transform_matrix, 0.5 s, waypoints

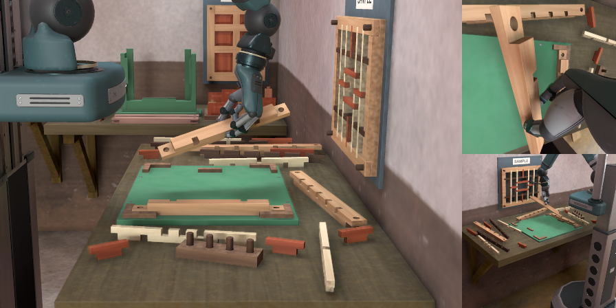R 359 178 159, -62 34 -71, 39 -65 -65, 14, tips 15 27 124, 16 66 125, 7 45 63. Base. Camera 336 -1197 413, 2 97 -22, 100 -2 1
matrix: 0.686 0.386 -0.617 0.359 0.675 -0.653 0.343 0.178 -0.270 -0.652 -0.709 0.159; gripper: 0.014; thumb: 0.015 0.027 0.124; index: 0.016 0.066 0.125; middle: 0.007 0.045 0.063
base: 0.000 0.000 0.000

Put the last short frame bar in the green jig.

matrix: 0.796 0.076 -0.600 0.332 0.190 -0.973 0.128 0.339 -0.575 -0.216 -0.789 0.116; gripper: 0.000; thumb: 0.017 0.040 0.120; index: 0.017 0.052 0.121
